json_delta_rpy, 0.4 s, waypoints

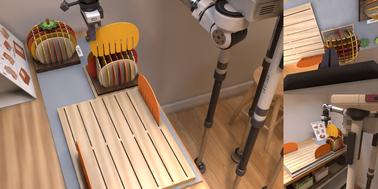R 712 -177 279, 0 0 -100, 1 -100 0, 2. Base. Camera 926 901 1016, -26 -68 -69, -94 35 1

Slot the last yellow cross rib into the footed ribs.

{"arm": {"position": {"x": 0.0, "y": 0.0, "z": -91.0}, "grip": 0.00}}
